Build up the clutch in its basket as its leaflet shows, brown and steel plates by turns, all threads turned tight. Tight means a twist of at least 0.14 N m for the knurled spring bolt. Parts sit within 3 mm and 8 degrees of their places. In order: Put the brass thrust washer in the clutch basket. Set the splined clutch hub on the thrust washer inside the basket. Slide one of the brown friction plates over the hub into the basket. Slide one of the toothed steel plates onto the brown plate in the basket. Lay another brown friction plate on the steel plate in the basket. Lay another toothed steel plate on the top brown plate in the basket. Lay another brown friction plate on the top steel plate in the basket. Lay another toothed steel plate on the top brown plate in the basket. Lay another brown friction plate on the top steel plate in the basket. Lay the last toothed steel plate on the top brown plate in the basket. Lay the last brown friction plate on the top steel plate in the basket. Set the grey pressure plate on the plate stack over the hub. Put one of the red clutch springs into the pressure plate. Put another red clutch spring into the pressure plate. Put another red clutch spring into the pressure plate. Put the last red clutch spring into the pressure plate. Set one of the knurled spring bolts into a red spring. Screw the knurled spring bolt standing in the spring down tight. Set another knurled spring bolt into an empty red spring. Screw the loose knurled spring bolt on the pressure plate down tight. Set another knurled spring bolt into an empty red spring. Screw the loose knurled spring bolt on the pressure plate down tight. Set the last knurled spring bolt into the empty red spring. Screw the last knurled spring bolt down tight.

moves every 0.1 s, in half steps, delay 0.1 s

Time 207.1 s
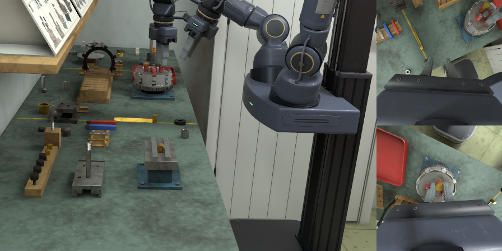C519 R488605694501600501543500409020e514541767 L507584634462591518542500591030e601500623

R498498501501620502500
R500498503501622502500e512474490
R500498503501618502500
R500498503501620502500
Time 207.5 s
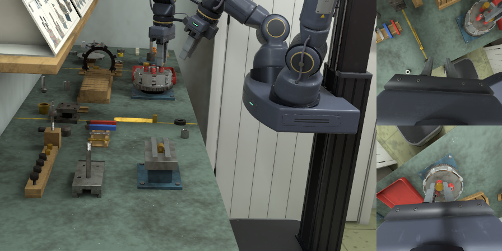C519 R488605694501600500457500410020e517536766 L507584634462591518542499591030e601499623

R500498503501620502500
R500498503501622502500e514476486
R501498504501618502500
R501498504500618500500
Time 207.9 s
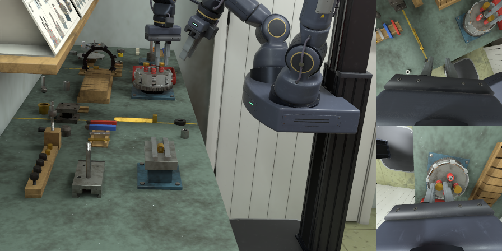C519 R488605693500600500403500478020e520530763 L507584634462591518542499591030e601499623

R502500503500618500500
R502500503503620500500e516478482
R502500503502618499500
R502500503500620500500
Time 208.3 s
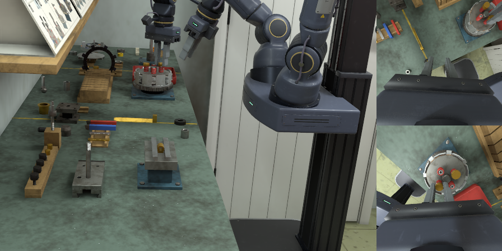C519 R488605693500600500420500560020e524525760 L507584634462591518542499591030e601499623

R502500503501620502500
R504500502501620502500e516482482
R504500502500618500500
R504500502500618500500
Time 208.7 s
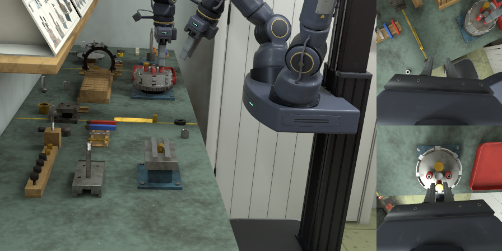C519 R488605694500600500498500600020e528520756 L507584634462591518542499591030e601500623

R504500502500620500500
R503500500500616500500
R503500500500618500500e514488479
R503500500500618500500
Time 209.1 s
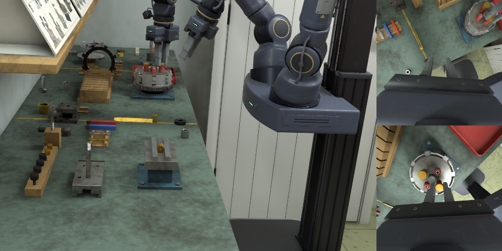C519 R488605694500600500576500565020e532516751 L507584634462591518542500591030e601500623

R503500500500618500500
R503500500500618500500
R503500500500610500500
R502500499501584502500
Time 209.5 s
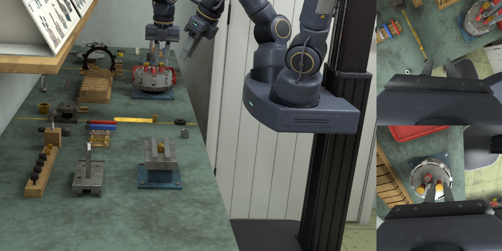C519 R488605694500600500599500483020e536513746 L507584634462591518542499591030e601500623

R502500499501556502500e514492476
R500500500500526500500
hold
hold
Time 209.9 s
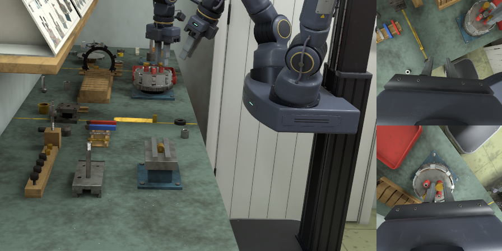C519 R488605694500600501582500442020e539511742 L507584634462591518542500591030e601500623

R500500500500500500510
R500500500500500500505
hold
hold
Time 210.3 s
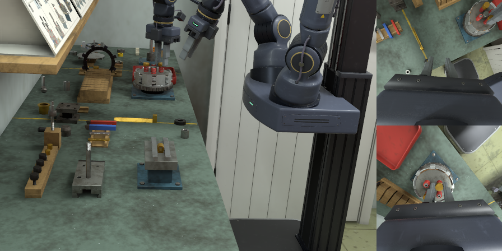C519 R488605694501600501581500441026e539511742 L507584634462591518542499591030e601500623

R501498502498480501500
R502498503498434501500
R502498503500398500500
R501498502500384500500
